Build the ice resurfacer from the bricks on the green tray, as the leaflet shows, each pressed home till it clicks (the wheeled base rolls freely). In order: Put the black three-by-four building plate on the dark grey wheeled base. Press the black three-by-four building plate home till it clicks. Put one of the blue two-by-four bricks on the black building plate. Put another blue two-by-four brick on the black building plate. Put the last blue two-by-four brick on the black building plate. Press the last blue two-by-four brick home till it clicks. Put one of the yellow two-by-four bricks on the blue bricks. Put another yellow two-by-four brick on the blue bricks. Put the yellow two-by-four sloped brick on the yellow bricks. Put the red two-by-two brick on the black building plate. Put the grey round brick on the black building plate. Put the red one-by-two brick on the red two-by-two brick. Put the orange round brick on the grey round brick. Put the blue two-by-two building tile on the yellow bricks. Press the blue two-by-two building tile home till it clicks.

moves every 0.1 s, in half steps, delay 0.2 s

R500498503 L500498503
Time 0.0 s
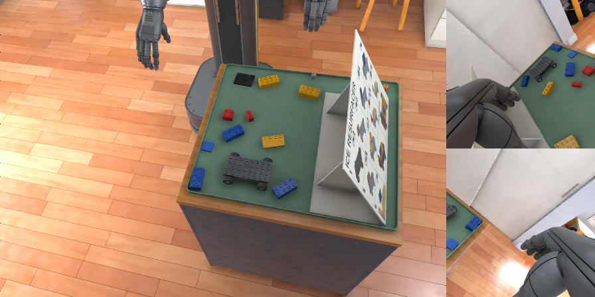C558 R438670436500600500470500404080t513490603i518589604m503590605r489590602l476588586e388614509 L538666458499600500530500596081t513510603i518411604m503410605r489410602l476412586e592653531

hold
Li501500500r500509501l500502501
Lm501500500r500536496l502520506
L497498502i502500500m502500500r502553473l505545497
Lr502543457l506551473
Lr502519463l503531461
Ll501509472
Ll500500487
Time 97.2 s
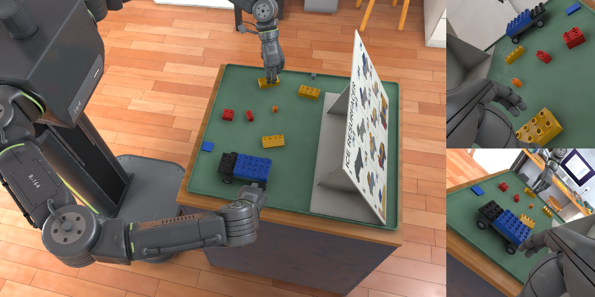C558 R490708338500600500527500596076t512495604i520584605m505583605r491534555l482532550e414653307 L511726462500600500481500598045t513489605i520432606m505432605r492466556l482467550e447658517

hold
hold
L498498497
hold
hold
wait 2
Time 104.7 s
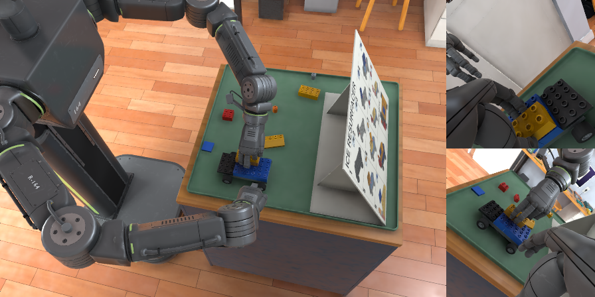C558 R490708338500600500527499596076t512495604i520584605m505583605r491534555l482532550e414653306 L492719381499600499525501597027t512481604i520442605m505442605r491464547l482465543e465658467

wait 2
L498502501t504473491i498514496m500513495r500500501
L498506501t505465485i497519493m499517492
L498510501t505464484
L497514502t505464484i498520493m499518492r500499499
L497518502m500517493
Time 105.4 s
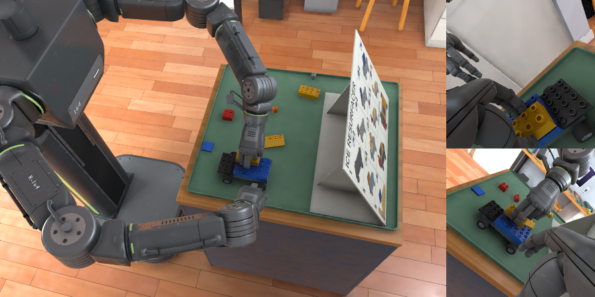C558 R490708338500600500527499596076t512495604i520584605m505583605r491534555l482532550e414653306 L492719381499600499525501597026t513481604i519443605m505443604r491464548l482465543e465658466

L498520501
L498524501
L500528503
L500528503
L498524501
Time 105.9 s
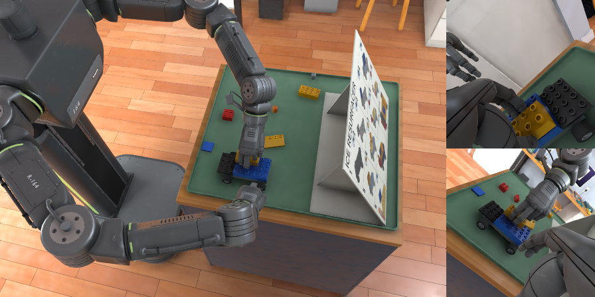C558 R490708338501600500527499596076t512495604i520584605m505583605r491534555l482532550e414653307 L492720381500600499525501597025t513481604i521443605m506443604r491463547l482465543e465659466

hold
hold
hold
hold
hold
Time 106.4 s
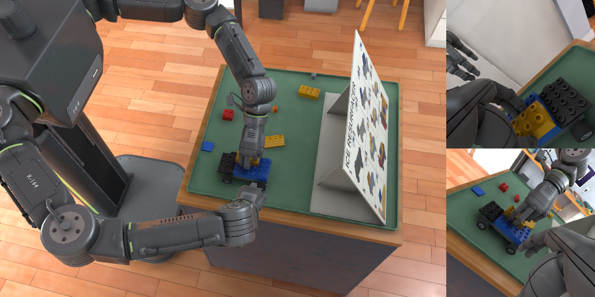C558 R490708338501600500527499596076t512495604i520584605m505583605r491534555l482532550e414653307 L492721381500600499525501597025t513481604i521443605m506443604r491463547l482465543e465659466

hold
L497514502t502480495i498510498m499509498
L497506502500500500500t500499500i500501500m500501500
L498502501t500501500i500499500m500499500
L500502503t500501500i500498500m500498500
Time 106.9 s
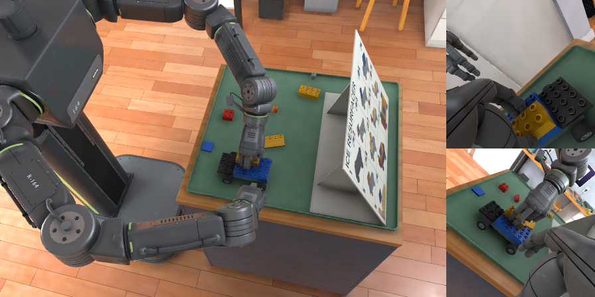C558 R490708338501600500527499596076t512495604i520584605m505583605r491534555l482532550e414654307 L492720381500600499525501597026t513482604i520443605m505443604r491463547l482465543e465659466

L498500504t500501500i500497501m500498500
Lt500501500i501496501m500497500
L497498502t500504500i500492501m500495501r500502502l500500502
L498496501t500503500i500491501r500501503l500501503
L498494501t500501500i499491500r500502506l500502505
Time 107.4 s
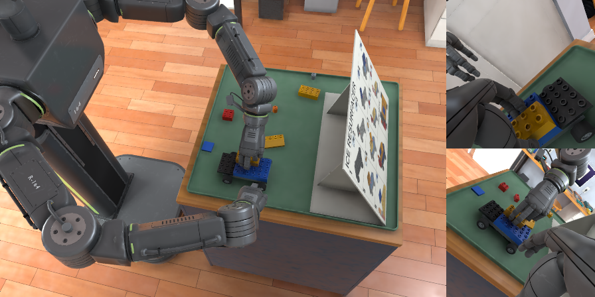C558 R490708338500600500527499596076t512495604i520584605m505583605r491534555l482532550e414653306 L492720381499600499525501597032t513485604i521441605m506439604r491464547l482465543e465659467

L500488503i499494500r500500504l500501502
L501470507500496500500i499500500r500500502l500500501
L508456517500490500500t500503500i500499500m500496500r500500502l501500501
L524454537500476500500t500509500i500495500m500490500e501464537
L541462559500464500500t500514500i501489500m500486500
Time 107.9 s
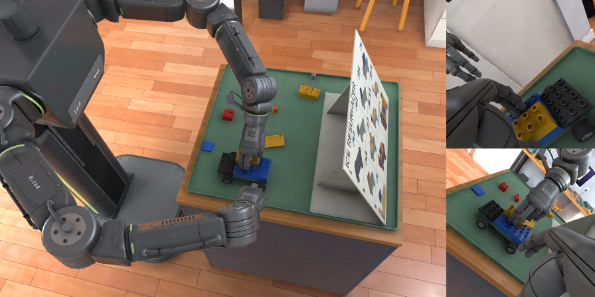C558 R490708338500600500527499596076t512495604i520584605m505583605r491534555l482532550e414653306 L492718382500600499524501597040t513487604i519432605m506436605r491465552l481467547e465657468

L554472578500456500500t500515500i500486500m500485500r500500501l500500501
L560482585500452500500i500490500r500500501l500500501
L562488589500450500500l500500501
L562494589500450500500r500501501l500500501e489480557
L562496589502450499500l500500501e488478550
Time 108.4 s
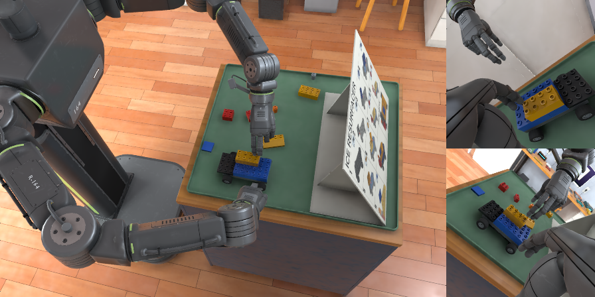C558 R490708338500600500527499596076t512495604i520584605m505583605r491534555l482532550e414653306 L502712394500600499498501600075t512504604i520417605m506417605r492466555l482467549e465651480

L562498589502452499500e488482546
L564500587502452499500e490484539
L562502589500452500500
L562504589500450500500
L562506589500450500500
